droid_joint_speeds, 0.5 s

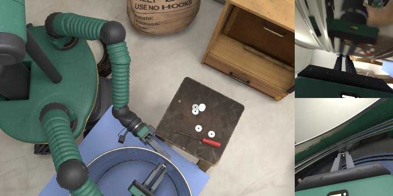R joints 65 49 7 94 70 98 49, 466 -411 802, 65 76 -1, 75 -63 -21, 15. L joints -23 58 45 100 3 -60 -130, 486 -372 803, 67 -75 0, 2 3 -100, 13. Torso joints 356. Base. Camera 403 -496 2012, 2 29 -96, 100 -5 0

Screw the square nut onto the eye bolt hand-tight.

[-0.12, -0.01, -0.17, 0.01, 0.09, 0.09, 2.10, 1.00, 0.00, 0.00, 0.00, 0.00, 0.00, 0.00, 0.00, 1.00, 0.000, 0.000, 0.000, 0.000]
